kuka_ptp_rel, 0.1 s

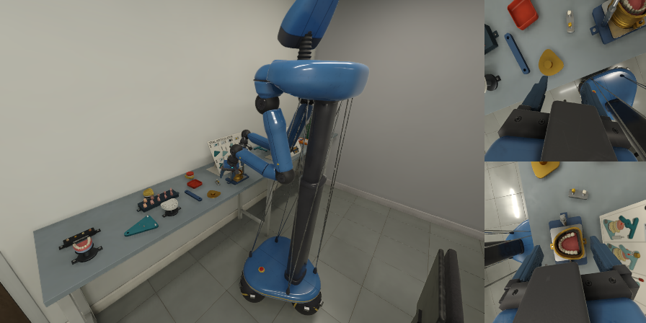R joints -18 9 97 24 -97 -67, 469 5 995, 0 42 -91, 100 0 0, 94. L joints 5 -27 134 3 -84 -41, 351 230 1007, 40 -2 -92, -54 -81 -22, 67. Torso joints 832. Base. Camera -468 996 1622, 61 -68 -41, -74 -67 1

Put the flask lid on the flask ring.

R: PTP_REL {A1 -0.04, A2 -0.06, A3 0.12, A4 -0.02, A5 -0.02, A6 0.04}
L: PTP_REL {A1 3.04, A2 3.09, A3 -4.09, A4 2.29, A5 -1.51, A6 -5.28}
L: GRIP(50.1)
